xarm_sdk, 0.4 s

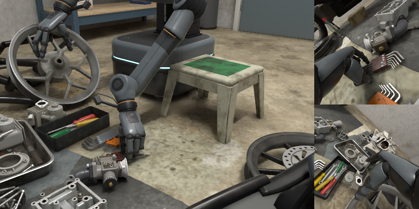R 606 -8 290, 0 0 -100, 100 0 0, 96, tips 17 -13 122, 29 106 124, 6 107 125, -13 40 67. L 617 347 17, 14 -3 -99, -33 -94 -2, 26, tips 16 -16 124, 26 -74 125, 6 -44 75, -13 -40 67. Camera 1140 906 539, -70 -58 -42, -64 77 1
right.set_servo_cartesian([606.2, -8.0, 290.5, 180.0, 0.0, 90.0])
right.set_gripper_position(850)
right.move_thumb(16.8, -13.0, 121.8)
right.move_index(29.1, 105.9, 123.5)
right.move_middle(5.6, 107.0, 124.6)
right.move_ring(-13.1, 40.1, 67.0)
left.set_servo_cartesian([617.0, 347.2, 16.8, -179.1, -8.0, -19.6])
left.set_gripper_position(229)
left.move_thumb(16.1, -16.5, 123.7)
left.move_index(26.0, -73.9, 124.9)
left.move_middle(5.6, -43.8, 75.0)
left.move_ring(-13.1, -40.2, 66.8)

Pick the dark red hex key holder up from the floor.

right.set_servo_cartesian([606.2, -8.0, 290.3, 180.0, 0.0, 89.9])
right.move_thumb(16.8, -12.7, 121.9)
right.move_ring(-12.9, 40.1, 66.9)
left.set_servo_cartesian([616.4, 347.9, 14.9, -179.0, -8.0, -19.6])
left.set_gripper_position(36)
left.move_thumb(17.4, -25.5, 122.2)
left.move_index(25.5, -65.7, 123.5)
left.move_middle(5.6, -43.8, 72.0)
left.move_ring(-13.1, -40.2, 63.8)
